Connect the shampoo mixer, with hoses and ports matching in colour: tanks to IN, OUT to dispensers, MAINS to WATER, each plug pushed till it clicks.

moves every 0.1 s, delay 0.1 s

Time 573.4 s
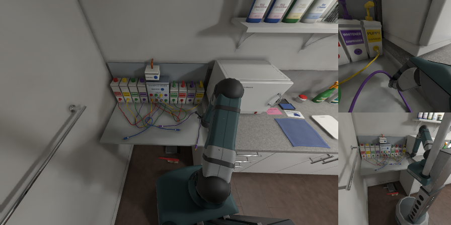C549 R565695406463581545580503560000t514543624i517551626m506545563e556570336 E490549

R499494521498504506500
R500494518497507509500
R500494517496509511500
R501495516496510512500
R501495516496511511500
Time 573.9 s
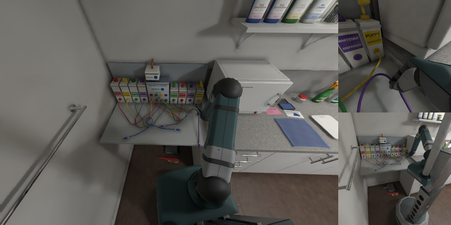C549 R564693412457579544584516552000t509542624i518547624m506545563e556569336 E490549

R501495516496511511500i504482490
R500495516496512511500
R499501506494512511500t510522490
R499498503494512511500
R500498503494512510500
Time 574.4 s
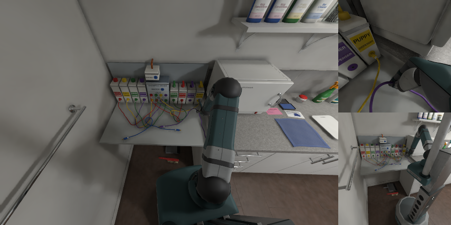C550 R564692417451573547587537532000t508547622i518542622m506545563e555569335 E490549

R500499504494513510500
R499500504494513510500
R499499504494513509500
R499499503494513509500
R499499503494513508500
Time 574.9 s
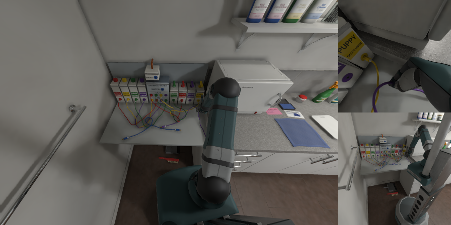C549 R563691419449569551583555507000t508547622i518542622m506545563e554569336 E490549

R499499504494513508500
R499499504494512507500
R499499503495509505500
R500499503497506503500
hold
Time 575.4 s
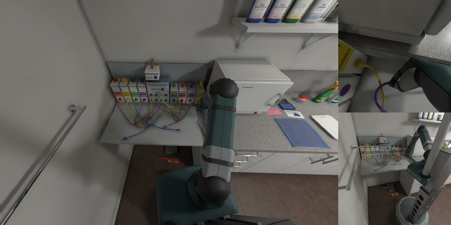C549 R563690421452569555575565484000t508547622i518542622m506545563e553571337 E490549

hold
hold
hold
hold
Rt509518492i502488493m500500501
Rt508502499i500503500m500499505
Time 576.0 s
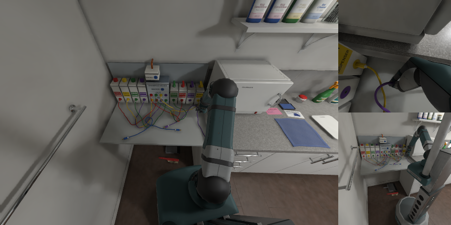C549 R563690422453569555573565481000t508547622i518542622m506545563e553571337 E490549

Rt507484502i497521503m500499509
Rt507476503i496528504m500501508
Rt509474502i496531503m500500506
Rt503486501i498515501m500499503
Rt501496500i500504500m500499502
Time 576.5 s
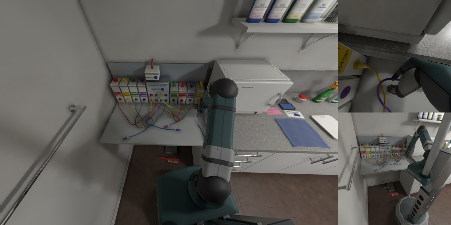C549 R563690422453569555573565482013t515527624i515567625m506545572e553571337 E490549

Rt499501500i500498500
R500499498
R501495495501498499500
R502492492503495497500i500499500
R502490491505491495500
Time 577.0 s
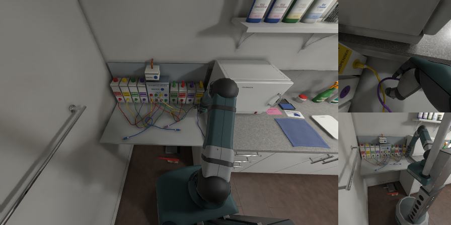C550 R563690421453569555574565483018t515524624i515571625m506544574e553570336 E490549

R501490491505488493500
R500491492506486492500
R499491493506486492500
R498492493506486491500
R497492494506486491500
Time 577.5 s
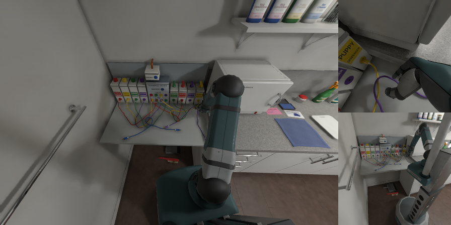C549 R563684416450570551583555508018t515524624i515570625m506544574e553563331 E490549

R497493494506487491500
R497493494506487490500
R496493493506487490500
R495492494506487489500
R494491494505487489500
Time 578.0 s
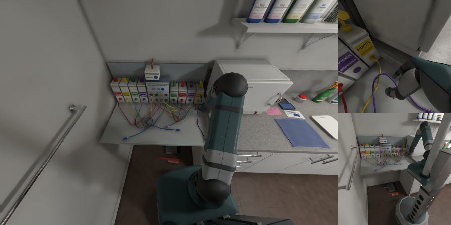C549 R562681413450573547587539531018t515524624i515570625m506544574e553560329 E490549

R494492494505487489500
R494491493505488489500
R493489492505489490500
R491487491505490491500
R491486491503492493500
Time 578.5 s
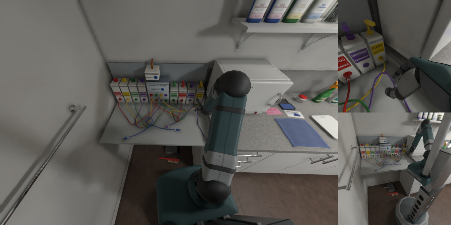C549 R559676409456578544582516554018t515524624i515570625m506544574e551555324 E490549

R492489492
R494492495
hold
R499499500500500500500
hold
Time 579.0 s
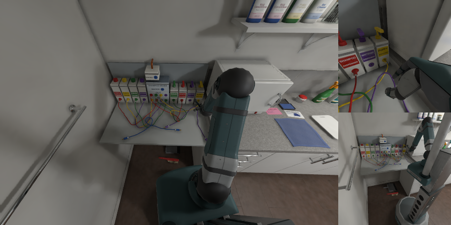C549 R557671406457579543580512559018t515524624i515570625m506544574e550552321 E490549

hold
hold
R492496498500497499500t500503500i500497500
R483493495499493497500t501512497i501488497m500500498
R470494491497486492500t500504499i500496499m500500501
R459498489496479488500t501514496i502486496m500500498
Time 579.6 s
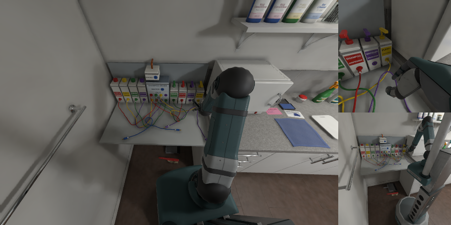C549 R552670404457581539576510564008t515530623i516564624m506544573e548551319 E490549

R454503488496475485500t500500501i500500501m500500501
R454505488496474485500t501510498i502490498m500500498
R454506488497473485500t499492503i498508503m500500502
R454507488497473485500i499507502
R453508488498473485500t499491502
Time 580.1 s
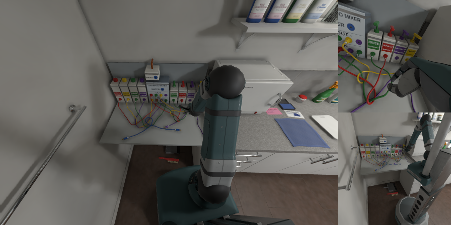C549 R530672397468593516541498591002t516534623i516560624m506543573e540548317 E490549

R453509488498473486500
R454511488499473486500
R454512487500472486500
R453513486500472487500
R455514486500475488500
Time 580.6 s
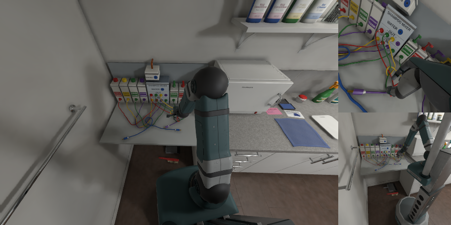C549 R506679389492600503487496599011t515528624i516566626m506544575e528550318 E490549

R465514489501482492500
R476513493501489496500
R487508496
hold
hold
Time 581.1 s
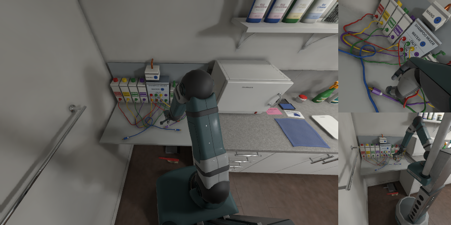C549 R496684386499600504468496595012t515528624i516566626m506544575e522553320 E490549

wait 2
R500500500500500500500
R500501499500499499500
R500504498501497498500
R499508497501494496500
R499511496502492495500
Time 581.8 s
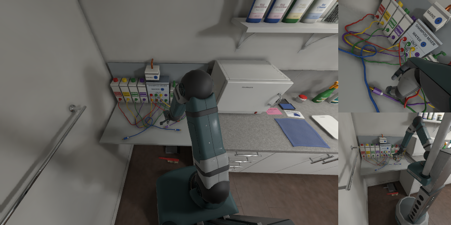C549 R496685385501600504465496594012t515528624i516566626m506544575e521554321 E490549

R499513496502492495500
R499517495502493496500
R499521495501495497500
R500524496
R500525497
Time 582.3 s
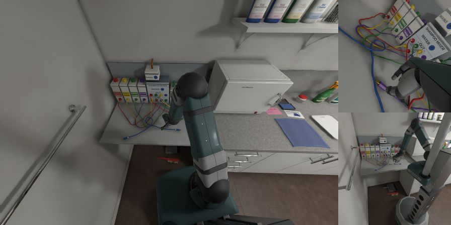C549 R496692383508599507455497589012t515528624i516566626m506544575e519558325 E490549

R500520498
R500514499
R500507499
Rt501504500i500495500
hold
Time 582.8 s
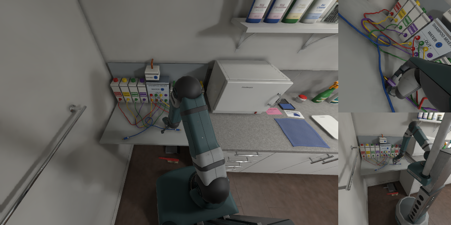C549 R496700383508599507454497589010t514529624i516566626m506544575e517564330 E490549

Ri500495500
R500504500501500500500t501504501i500494500
Rt501504500i500494500
Rt501505500i501494500
Ri501495499
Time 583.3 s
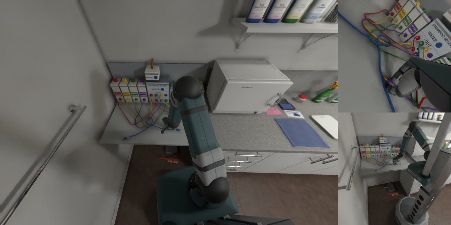C549 R496700382508599507454497589005t514530625i516559626m506544575e517564330 E490549

Rt502510498i502491497m500500498
Rt502515496i502486495m500500497
Rt502516496i502486495m500500497
Rm500500497
R500505502499504503500m500500497
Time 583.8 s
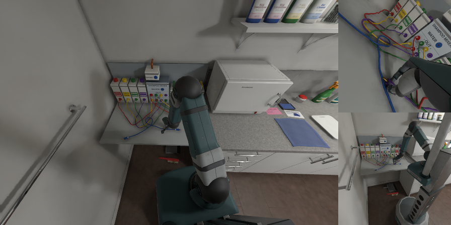C549 R496700382508599507454497589004t514531625i516556626m506544572e517564330 E490549

R501505503498509506500m500500497
R501505505497513509500
R501505505497515510500m500500497
R500505506497515511500
R500505505498516512500
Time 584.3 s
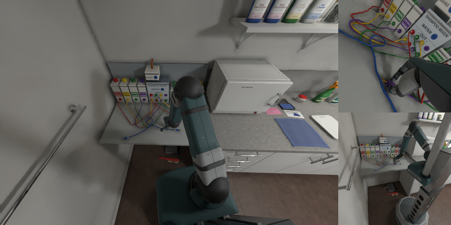C549 R496700383498600502469497595004t512531625i516556626m506544568e518564331 E490549

R500505505499516512500m500500497
R501506504499516512500
R501506504500515512500
R501506504500515513500t505516496m500501498
R500507504501515513500
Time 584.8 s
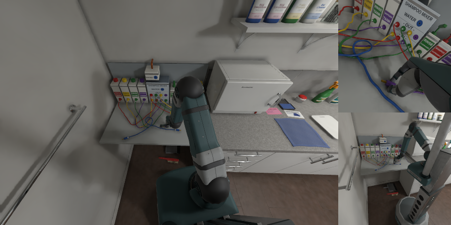C549 R495700386478598503497497600004t511531625i516556626m507544564e519566332 E490549

R500507504502515514500
R500507504503514514500
R500508504503514514500
R500509504504513515500
R500509504505512515500
